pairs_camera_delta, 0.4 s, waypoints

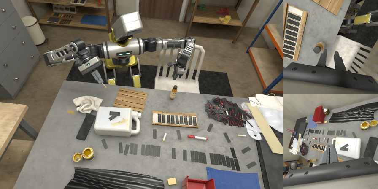R -221 -71 924, 48 83 29, -87 48 9, 1. L 240 -130 1278, -20 58 79, -5 -81 58, 24. Base. Camera 1848, 4 -59 -81

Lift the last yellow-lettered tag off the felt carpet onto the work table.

R: position x=+0 y=+0 z=+0 rotation rx=-0.1 ry=+0.0 rz=+0.0 grip=-1 | L: position x=-120 y=+30 z=+2 rotation rx=-0.7 ry=+4.6 rz=+2.7 | base forward=+0 left=+0 turn_left=+0.0
